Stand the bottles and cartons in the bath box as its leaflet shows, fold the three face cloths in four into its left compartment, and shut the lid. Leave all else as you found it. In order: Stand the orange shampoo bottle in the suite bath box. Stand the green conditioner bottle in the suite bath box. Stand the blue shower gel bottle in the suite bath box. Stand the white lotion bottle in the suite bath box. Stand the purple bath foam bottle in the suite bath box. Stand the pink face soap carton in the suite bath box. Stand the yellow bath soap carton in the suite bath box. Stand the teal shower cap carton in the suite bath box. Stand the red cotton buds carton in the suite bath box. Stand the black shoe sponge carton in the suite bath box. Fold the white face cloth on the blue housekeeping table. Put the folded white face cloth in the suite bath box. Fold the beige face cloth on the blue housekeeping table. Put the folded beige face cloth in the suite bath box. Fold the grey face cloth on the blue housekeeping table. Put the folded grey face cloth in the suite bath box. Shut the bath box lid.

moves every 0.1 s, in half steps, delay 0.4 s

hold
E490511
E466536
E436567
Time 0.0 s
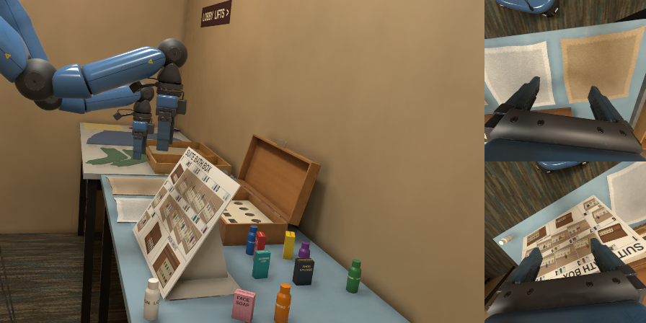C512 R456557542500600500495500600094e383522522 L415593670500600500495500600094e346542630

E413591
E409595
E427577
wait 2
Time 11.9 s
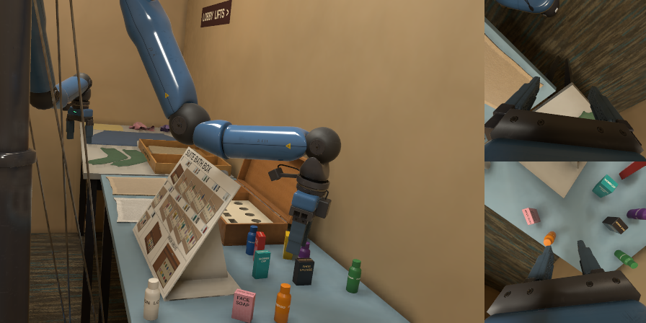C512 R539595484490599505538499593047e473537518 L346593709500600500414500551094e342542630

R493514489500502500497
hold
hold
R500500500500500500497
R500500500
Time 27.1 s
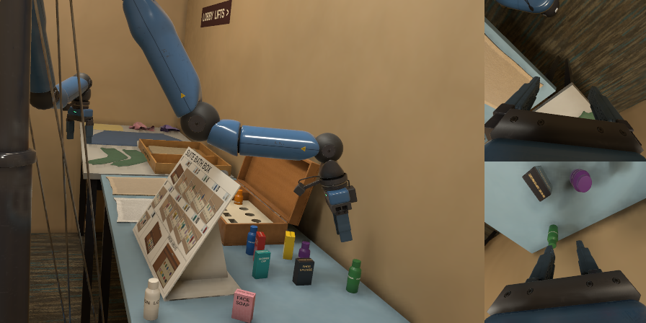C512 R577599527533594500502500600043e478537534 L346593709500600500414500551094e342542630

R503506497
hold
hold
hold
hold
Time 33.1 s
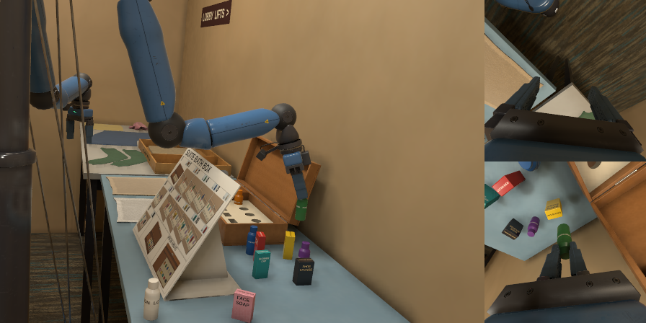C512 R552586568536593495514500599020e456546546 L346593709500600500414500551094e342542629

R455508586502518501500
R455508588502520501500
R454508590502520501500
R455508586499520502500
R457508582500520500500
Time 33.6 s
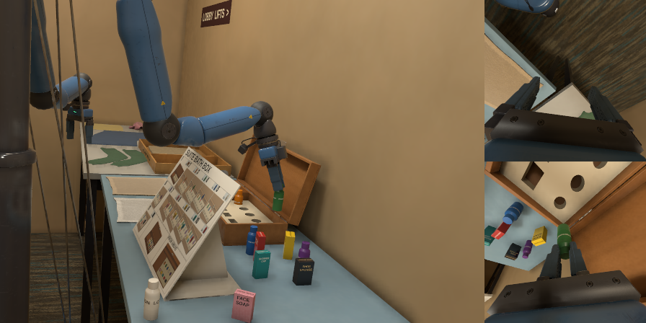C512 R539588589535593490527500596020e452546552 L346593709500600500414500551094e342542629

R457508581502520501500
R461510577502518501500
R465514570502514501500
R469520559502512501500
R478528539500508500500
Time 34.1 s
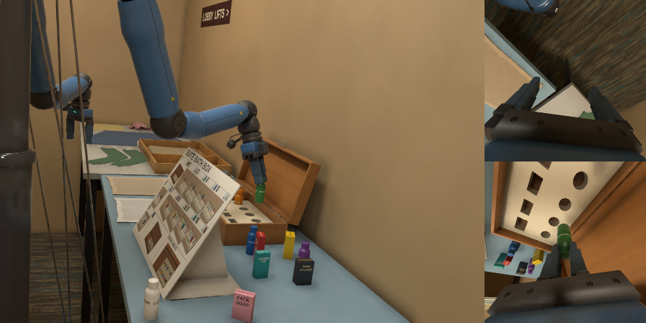C512 R525591615532593483546500589020e454543564 L346593709500600500414500551094e342542629

R488534521500504500500
R497532509
R499526502
R498514499
hold
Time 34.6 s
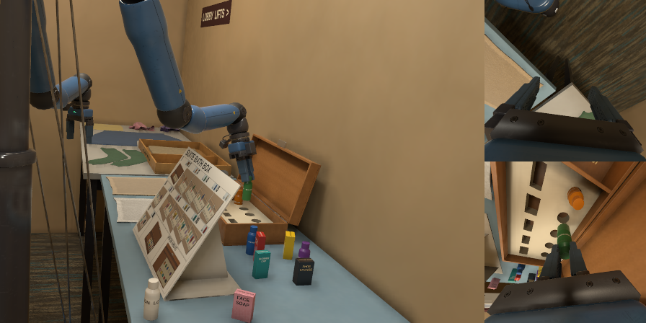C512 R516597633530593479558500582020e456537577 L346593709500600500414500551094e342542629

hold
hold
R501504498
R501508498
R500514500
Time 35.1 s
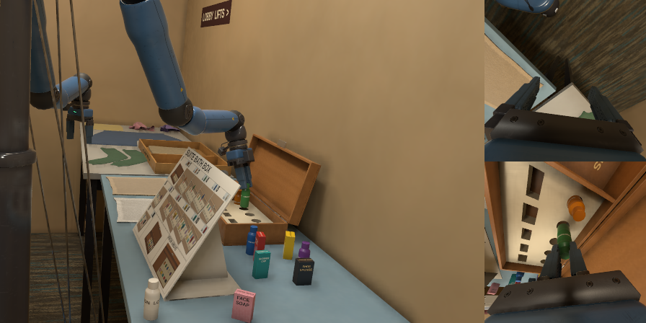C512 R515602634530593479558500581020e457536579 L346593709500600500414500551094e342542630

R500518500
R500520500502500501500
R500522500
R500522500
R498520499
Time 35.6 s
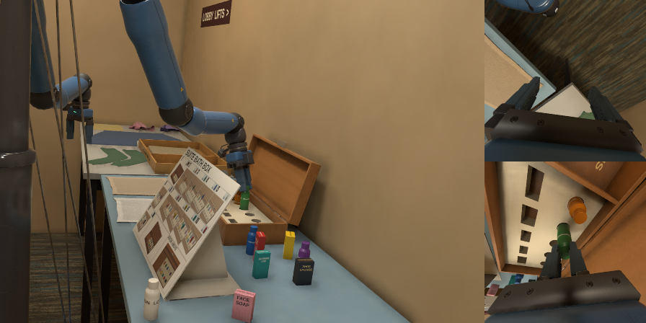C512 R515604634530593479558500581020e457536579 L346593709500600500414500551094e342542630

R498514499
R500510500
R500504500
hold
hold
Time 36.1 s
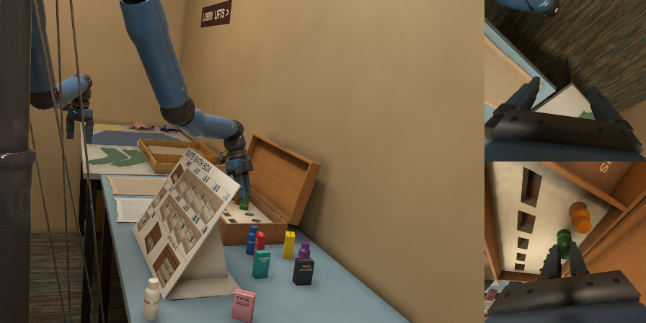C512 R515611634529593479559500581020e458535580 L346593709500600500414500551094e342542630

hold
R500500500500500500519
hold
hold
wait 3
R499498497
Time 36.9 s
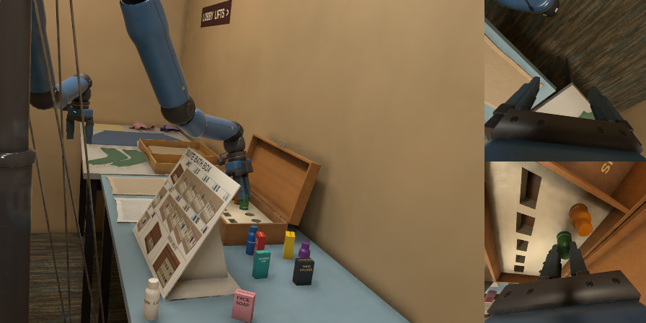C512 R515612634529593480558499581020e458535580 L346593709500600500414500551094e342542630

R501488498
R500474500
R500460500499500502503
R501452498499496502500
R504458495501488504500
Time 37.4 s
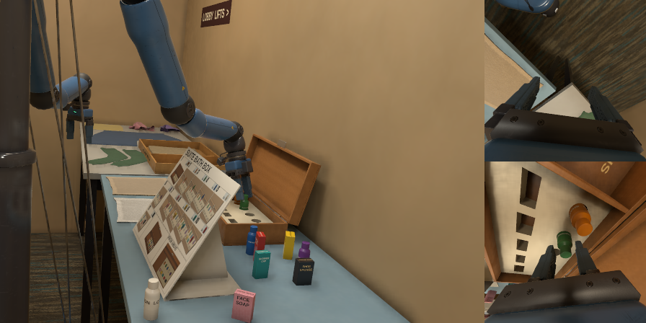C512 R515612634529593480558499581039e458535580 L346593709500600500414500551094e342542630

R505472493501482509500
R505484491502476511500
R506488489502472513500
R506490489502470513500
R506492489502470513500
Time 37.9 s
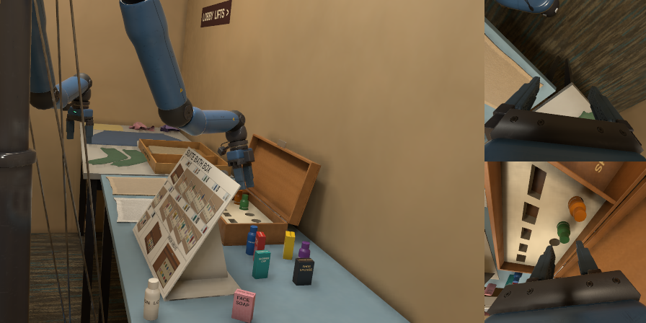C512 R515603634529594481556500583042e457537577 L346593709500600500414500551094e342542630

R506492489502472513500
R506492489502472513500
R504492489500470513500
R504490489502470513500
R506490489502472513500
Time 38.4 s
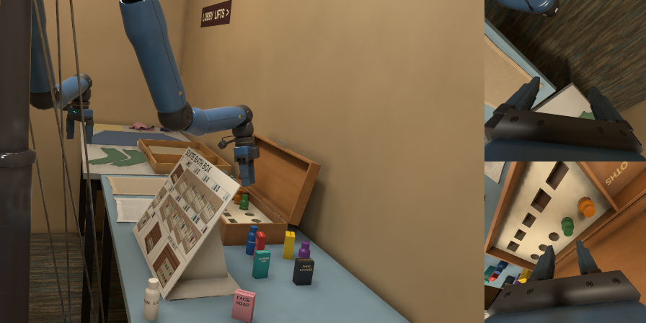C512 R517599631521597489533504594042e458539573 L346593709500600500414500551094e342542630

R506492487502472513500
R506492487502470513500
R504490489502470513500
R504490489502472513500
R504490489502472513500
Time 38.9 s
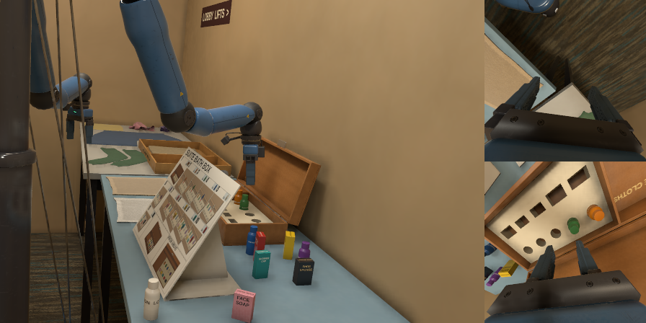C512 R518596628510599495502505600042e460539570 L346593709500600500414500551094e342542630

R503494491501478509500
R503496492500486506500
hold
R501498498500498500500
hold
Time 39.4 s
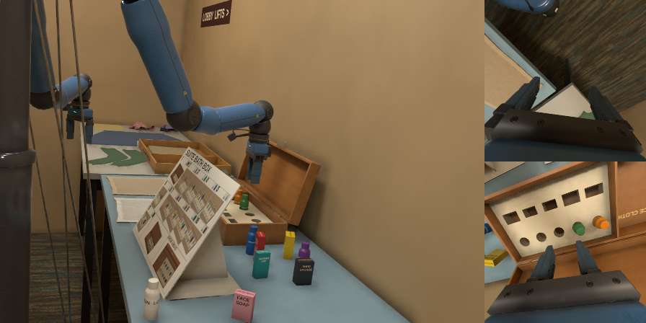C512 R520593625498600498474501597042e464537570 L346593709500600500414500551094e342542630

R500498500500500500500
B500500499
B500503490
B500508474
B500514457
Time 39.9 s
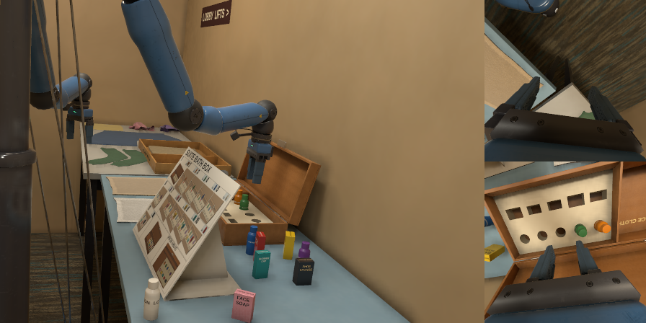C512 R520593624495600498467500594042e465537569 L346593709500600500414500551094e342542630

B500517445
B500519439
B500519439
B500517445
R500500500 B500512457
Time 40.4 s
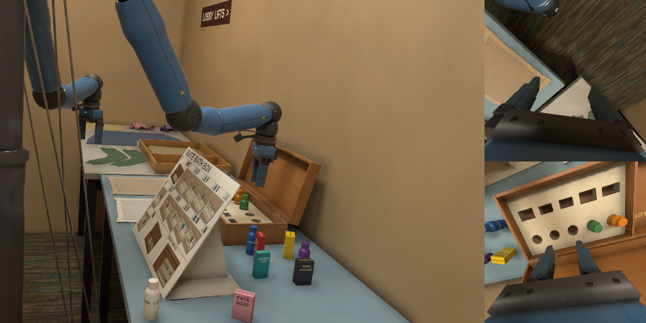C512 R523593612495600499477500597042e464537565 L358593713500600500420500559094e345542633

B500507474
B500502490
hold
hold
hold
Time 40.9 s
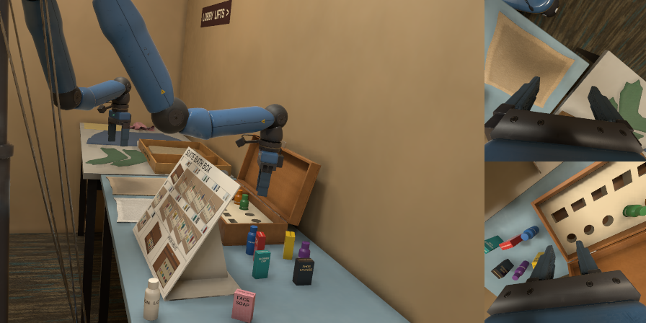C512 R525593586495600500497500600042e457537551 L384593718500600500433500574094e356542643

hold
R496504486500500504500
R495510468500498510497
R491518446500496518500
R490522430499496522500
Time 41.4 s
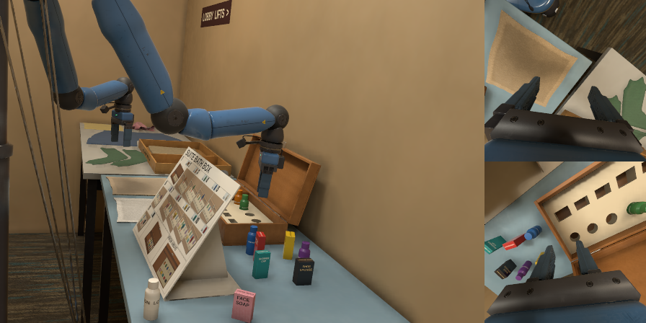C512 R525593585495600500497500600042e457537549 L385593718500600500434500575094e357542644

R490526426499496524500
R490528430497496522500
R487532446498496514500
R487534462500498508500
R491536478
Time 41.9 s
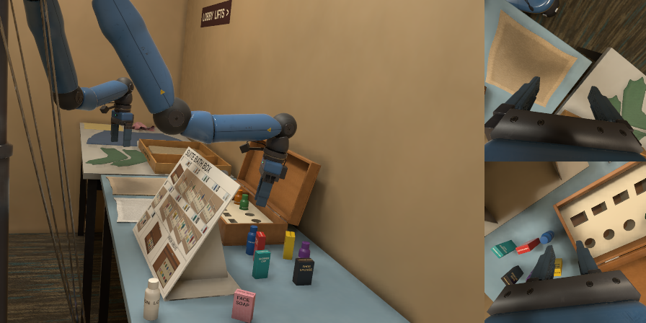C512 R523597572481598499495500600039e459537546 L385593718500600500434500575094e357542644

R496534490
R498532496498500500497
R500530498
R502524500
R500516500
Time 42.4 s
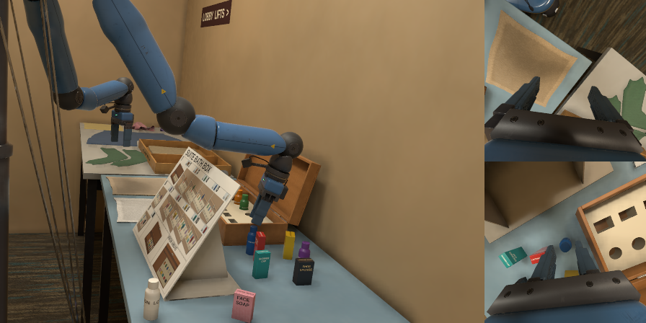C512 R521606560471596498493499600039e462536541 L385593718500600500434500575094e357542644

R500508500
hold
hold
hold
hold
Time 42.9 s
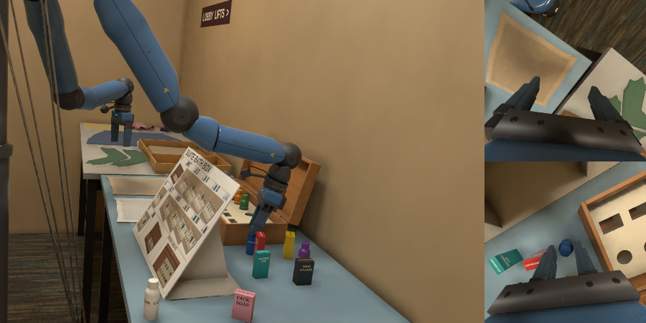C512 R521613560470595498493500600036e464534542 L385593718500600500434500575094e357542644

hold
R500500500500500500497
R498500500500500500496
hold
R500498500
hold
R500500500500500500497
hold
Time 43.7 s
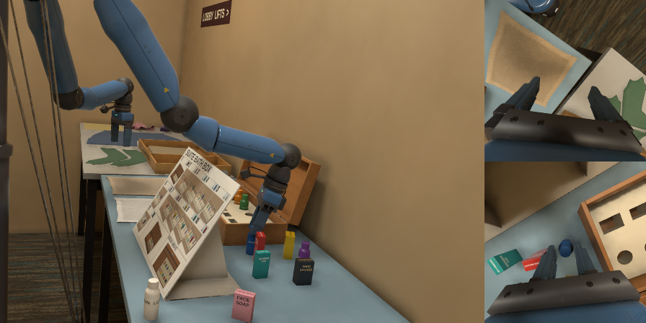C512 R521614560471596498493500600036e464534542 L385593718500600500434500575094e357542644

R500500498500500500497
hold
R500498500500500500497
hold
R500498500500500500497
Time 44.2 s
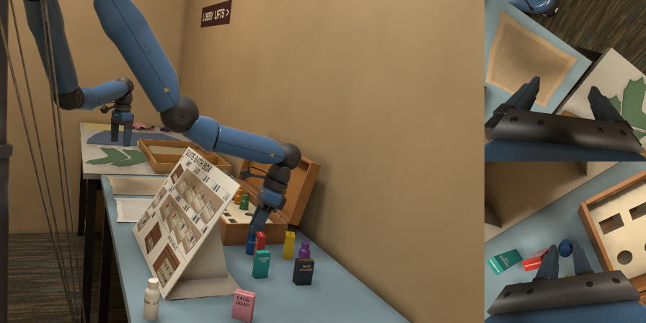C512 R521614560471596498493500600026e464534542 L385593718500600500434500575094e357542644

hold
R500500500500500500497
hold
hold
hold
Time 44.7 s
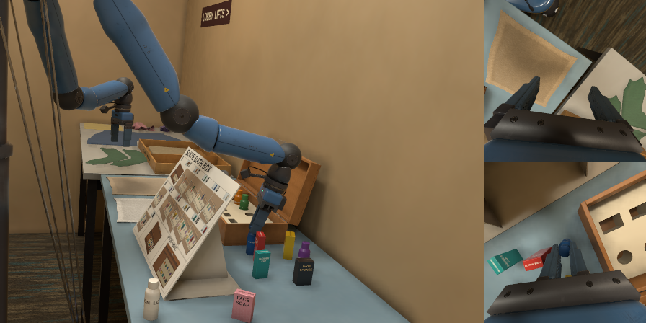C512 R521614560470595497493500600020e464534542 L385593718500600500434500575094e357542644

hold
R500488500
R500472500
R500454500
R500442500500504500500
R506440502500510500500
R514442508500518500500
R517454524502526500500
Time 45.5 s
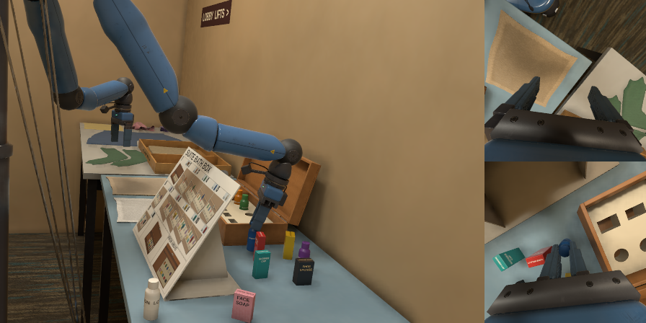C512 R521609560471596497493500600020e463535542 L385593718500600500434500575094e357542644

R517466540502530500500
R511478554500532502500
R506488562500532502500
R506494566500532500500
R504494568500534500500
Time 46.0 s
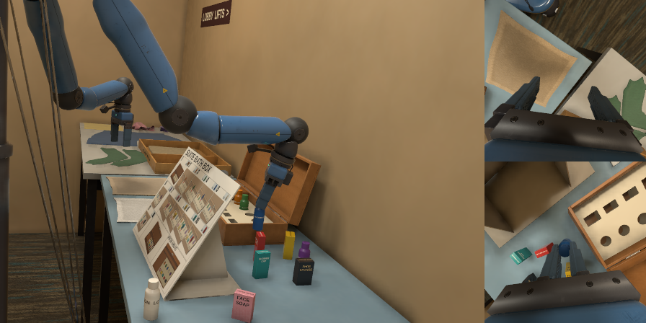C512 R523596563471596502506500600020e463535541 L385593718500600500434500575094e357542644

R500496568500534500500
R496498568502534500500
R492502568502534500500
R490504568500534500500
R488504568500532500500
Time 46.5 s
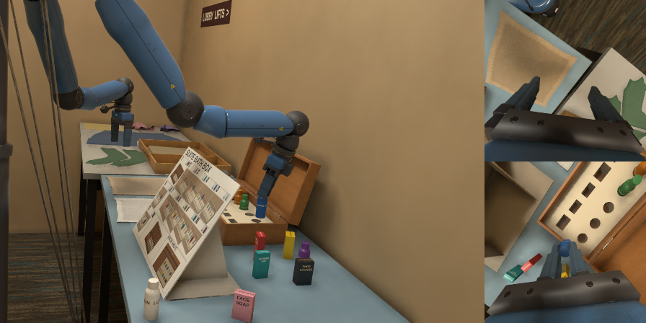C512 R526592580472595510537501593020e467532547 L385593718500600500434500575094e357542644

R488504566502532498500
R488504568502534498500
R488506568500534500500
R488506564500532500500
R490510556502528500500
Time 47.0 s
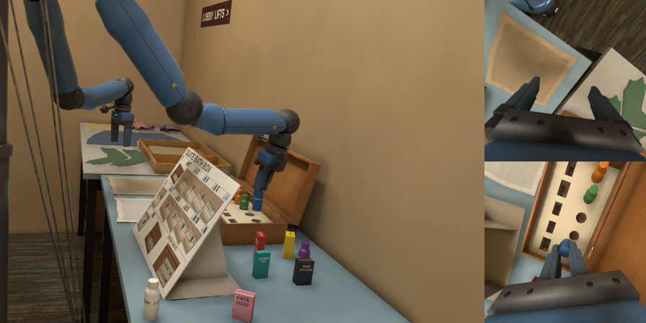C512 R523593601478596519567500575020e465531553 L385593718500600500434500575094e357542644

R493520540502520500500
R495530522500512500500
R498528510
R500522502
hold
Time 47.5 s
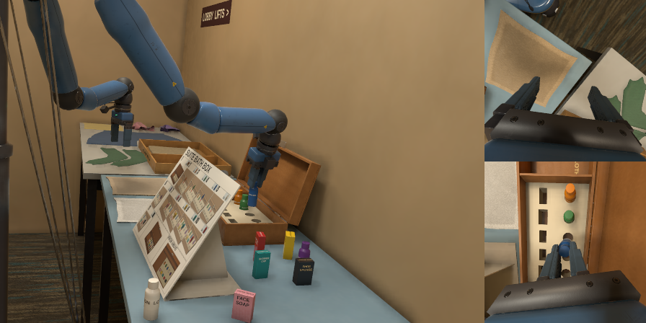C512 R520596618485595526585500552020e463530559 L385593718500600500434500575094e357542644

R500502498
hold
hold
R500502500
R500506500
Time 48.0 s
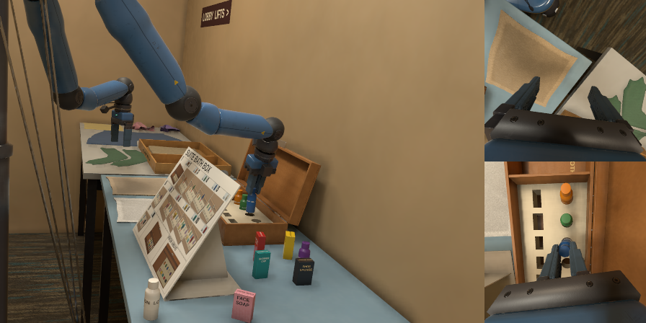C512 R520602620485595526587500549020e463529561 L385593718500600500434500575094e357542644

R500512500
R500516500
R500520500
R500522500
R498524500
R500524500
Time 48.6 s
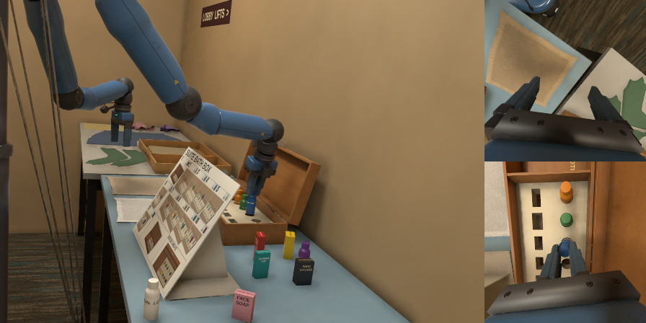C512 R520603620485595526587500549020e464529561 L385593718500600500434500575094e357542644

R500518500
R500512498
hold
R500500500
hold
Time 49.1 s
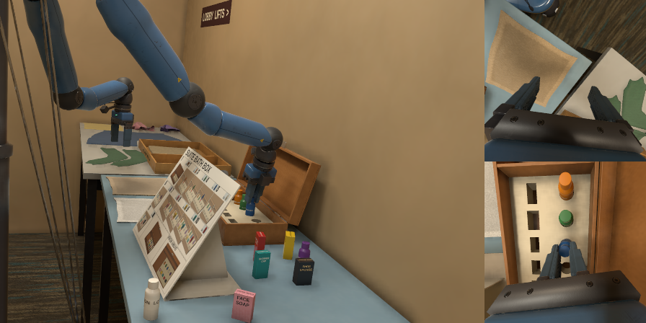C512 R520610620485595526587500549020e466526563 L385593718500600500434500575094e357542644

hold
R500498500500502502519
hold
R500500500500500500500
hold
hold
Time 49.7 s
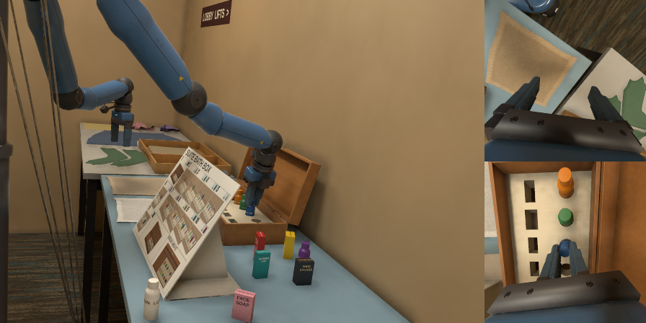C512 R520612620485595526587500549020e467526563 L385593718500600500434500575094e357542644

hold
R500492498
R500478498
R500464496500498500500
R502454490
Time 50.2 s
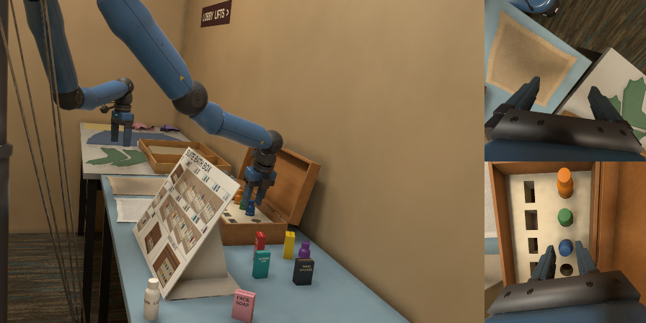C512 R520612620485595526587501549039e467525564 L385593718500600500434500575094e357542644

R507456470498492498500
R514468440496482496500
R520478417494474494500
R525486401492470492500
R527492395490470492503
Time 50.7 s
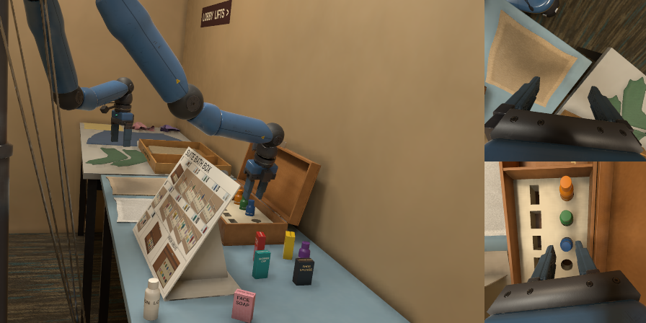C512 R520606619485595526587500549039e464528561 L385593718500600500434500575094e357542644

R525492395492470492500
R525492397492468492500
R527492395490468492500
R527490393490470492503
R527492393492470492500
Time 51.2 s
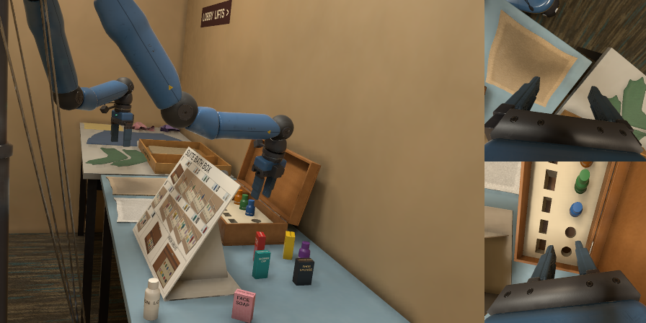C512 R525599599486597518575498566039e462533552 L385593718500600500434500575094e357542644

R525492393494472494500
R521494393494478496500
R517496394496482496500
R515498396498484496500
R515498396498486496500
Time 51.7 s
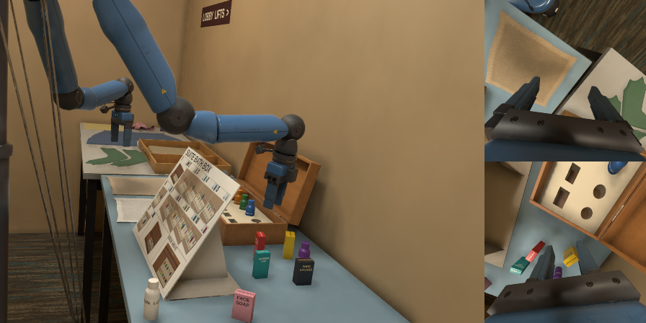C512 R533596570490599507552499585043e462536542 L385593718500600500434500575094e357542644

R515498394498484496500
R515498394498484496500
R517498392498486496500
R517498394498486496500
R515496396498486496500
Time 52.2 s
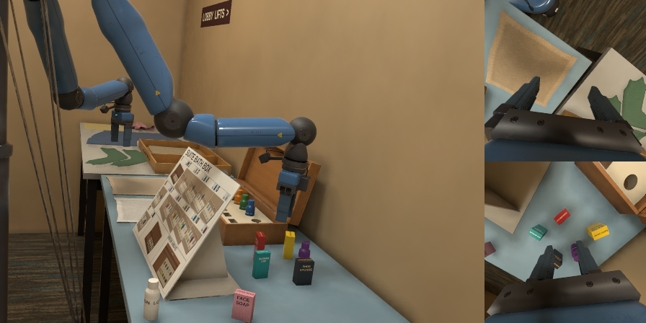C512 R539595537494600503533499594043e462537532 L385593718500600500434500575094e357542644

R513498396498486496503
R509498396498486496500
R495498400498486498500
R475496403498488498500
R456498407498490498503
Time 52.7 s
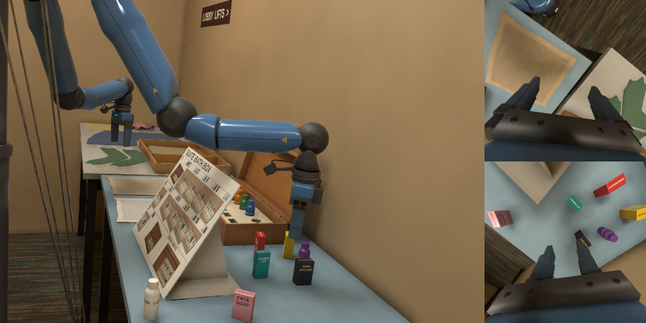C512 R543595508497600501519499598043e466534521 L385593718500600500434500575094e357542644

R446500413498490500500
R438500422498492500500
R428500432500494500500
R415502446500496500500
R405502461
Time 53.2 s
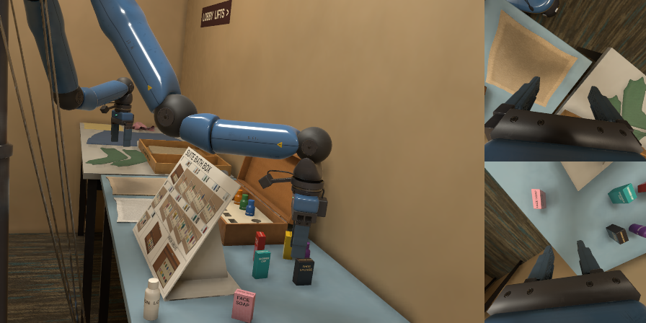C512 R539594480500600500507500600046e465532509 L385593718500600500434500575094e357542644

R399502471
R397502473
R398504481
R404506491
R410508502
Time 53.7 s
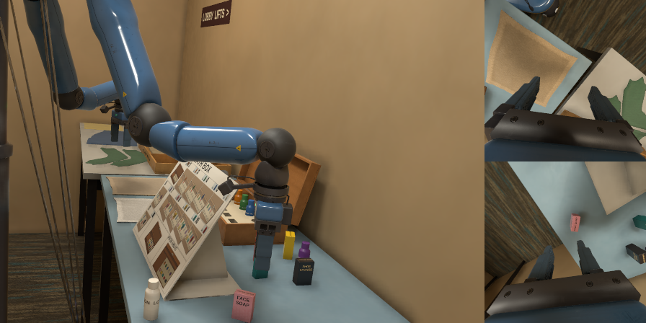C512 R517595463500600500502500600046e450539506 L385593718500600500434500575094e357542644

R414510514
R415510520
R415510522
R423514520
R440522516
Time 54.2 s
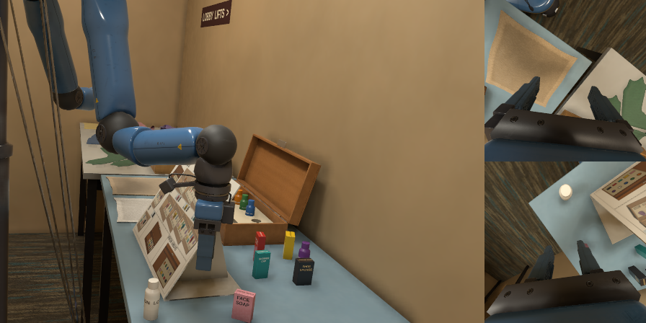C512 R490596459500600500502500600046e432546513 L385593718500600500434500575094e357542644

R462528509
R482530504
R494524502
hold
hold
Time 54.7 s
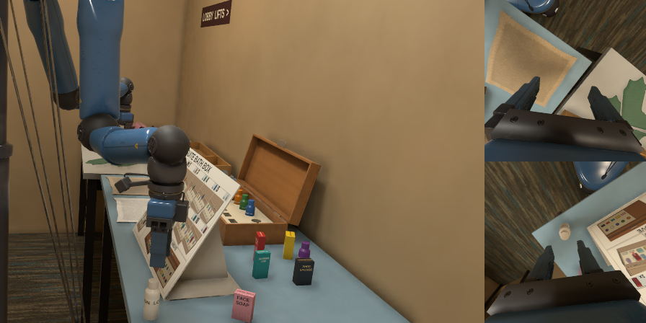C512 R469600464500600500502500600046e419549526 L385593718500600500434500575094e357542644

hold
hold
hold
R502506498
R504512496
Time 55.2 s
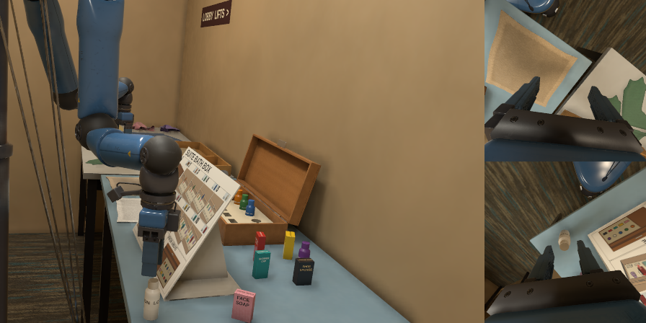C512 R466605465500600500502500600046e417549528 L385593718500600500434500575094e357542644

R506518496
R506524496
R504528498
R502528500
R502520500
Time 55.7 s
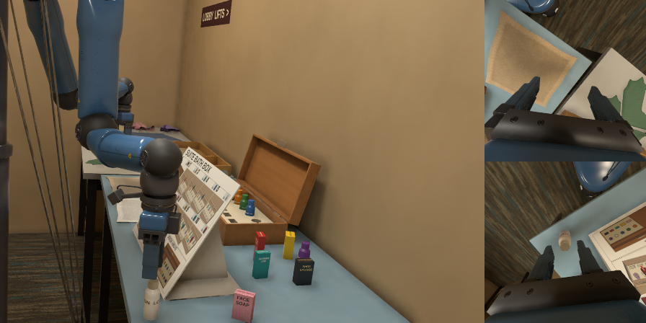C512 R467606464500600500502500600046e417549527 L385593718500600500434500575094e357542644

R500514498
hold
hold
hold
hold
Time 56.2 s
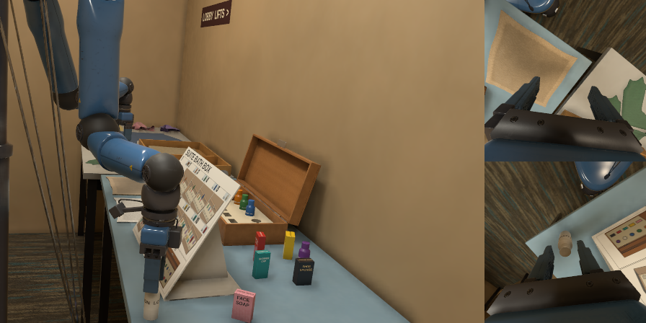C512 R468613464500600500502500600046e418549526 L385593718500600500434500575094e357542644

R500500502500498500497
hold
R500500500
R500500498500500500497
hold
R500498500500502500497
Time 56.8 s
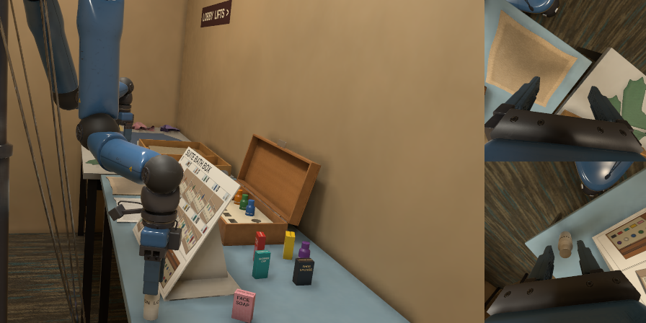C512 R468614464500600500501500600045e418549526 L385593718500600500434500575094e357542644

hold
R500500500500500500497
hold
R500500500500500500497
hold
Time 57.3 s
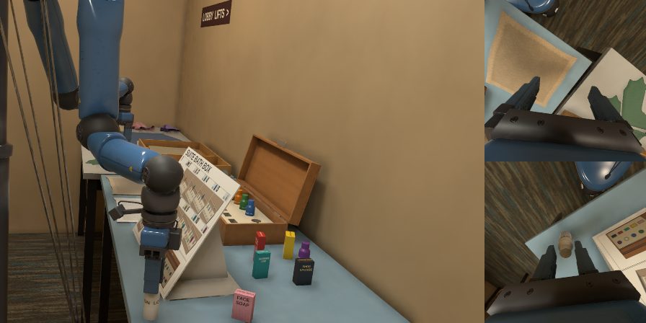C512 R468614464500600500502500600037e418549526 L385593718500600500434500575094e357542644

R500500500500500500497
hold
R500500500500500500497
hold
R500498500500500500497
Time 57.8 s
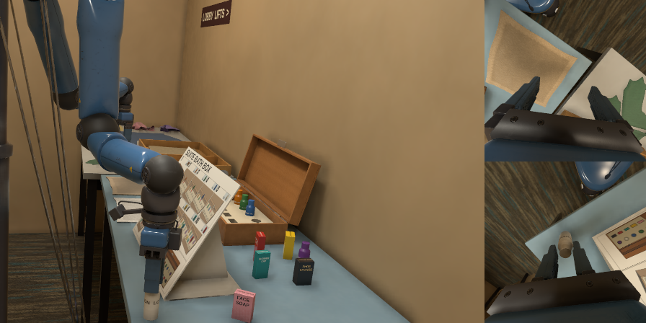C512 R468614464500600500502500600028e418549526 L385593718500600500434500575094e357542644

hold
R498500500500500500497
hold
R500500500500500500497
hold
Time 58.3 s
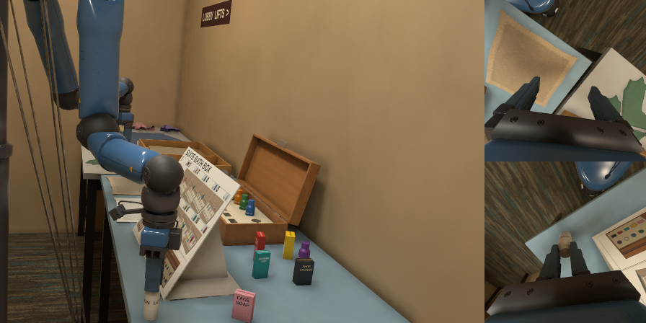C512 R468614464500600500502500600022e418549526 L385593718500600500434500575094e357542644

hold
R500486500
R500470500
R506452498
R516438494
R540440489
R567450482
